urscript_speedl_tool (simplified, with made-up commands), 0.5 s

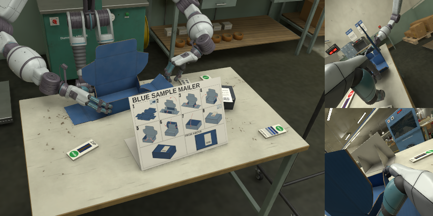R -208 971 1255, 79 44 44, 51 -6 -86, 119, tips 19 -27 144, 30 144 143, 5 142 149. L 132 980 1486, -25 96 -16, 81 30 50, 32, tips 21 -30 153, 30 -85 154, 6 -81 153. Base. Camera 1019, 5 62 78, 100 -8 0

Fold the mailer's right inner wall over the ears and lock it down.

right: speedl(in_tool([0.000, 0.000, 0.000, 0.00, 0.00, 0.00]), a=5)
right: rq_move(0)
right: set_thumb([0.002, 0.017, 0.004])
right: set_index([0.000, -0.006, 0.002])
right: set_middle([0.000, -0.005, 0.001])
left: speedl(in_tool([0.000, -0.015, 0.004, 0.07, 0.00, 0.01]), a=5)
left: rq_move(167)
left: set_thumb([-0.001, 0.005, -0.001])
left: set_index([0.000, -0.003, -0.001])
left: set_middle([0.000, -0.015, 0.002])
set_base([0.000, 0.000, 0.000])
